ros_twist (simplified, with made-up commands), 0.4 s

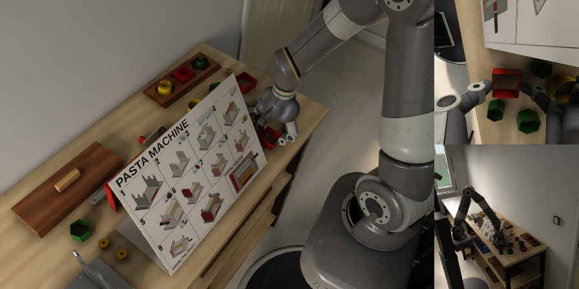R 385 -205 47, 3 -1 -100, 98 -17 4, 50, tips 0 -38 176, 30 121 160, 0 35 178, -30 119 162. Base. Camera 199 518 915, 27 -55 -79, -86 -50 5

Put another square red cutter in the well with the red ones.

twist: {linear: {x: 0.022, y: -0.012, z: 0.112}, angular: {x: 0.01, y: -0.01, z: 0.14}}
gripper: {position: 0.035}
thumb: {thumb_x: 0.000, thumb_y: 0.003, thumb_z: 0.002}
index: {index_x: 0.000, index_y: -0.008, index_z: 0.007}
middle: {middle_x: 0.000, middle_y: 0.000, middle_z: 0.000}
ring: {ring_x: 0.000, ring_y: -0.004, ring_z: 0.003}
cmd_vel: {linear: {x: 0.000, y: 0.000}, angular: {z: 0.000}}
